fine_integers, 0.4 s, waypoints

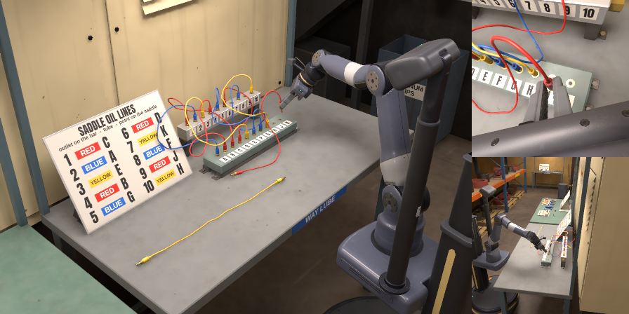R 648 -9 995, 45 41 -80, 67 -74 0, 10. Base. Camera -729 1206 1937, 68 -49 -54, -59 -81 0
64846,-878,99519,-25907,-9987,-8746,1045,0,0,0

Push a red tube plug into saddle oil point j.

66228,1113,96197,-25669,-8312,-10556,45,-8,-10,-1
